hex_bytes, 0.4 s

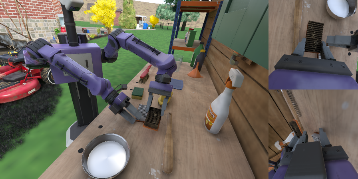R 23 377 396, 77 55 -32, -48 83 28, 42. L 106 334 397, -20 82 -53, -93 0 36, 51. Camera 1293, 2 50 86, 100 -5 0

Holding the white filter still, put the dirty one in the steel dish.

801800800800800800888B438EF62B8328017D1814
